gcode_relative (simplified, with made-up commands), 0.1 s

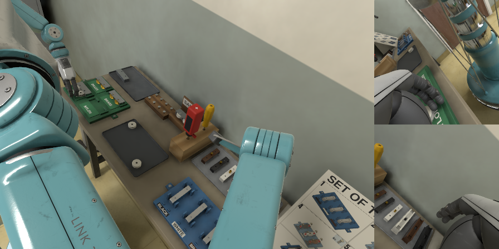R 405 -441 264, 0 0 -100, 100 0 0, 96, tips 15 -12 123, 21 106 124, 4 106 125. L 275 335 34, 0 0 -100, -1 100 0, 40, tips 15 -20 124, 24 -74 126, 7 -74 125. Base. Camera 42 -502 706, 56 44 -71, 73 -66 17

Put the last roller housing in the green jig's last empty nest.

T2 G91 G1 X6.6 Y0.6 Z-0.1 A0.0 B0.0 C0.0 S39.8
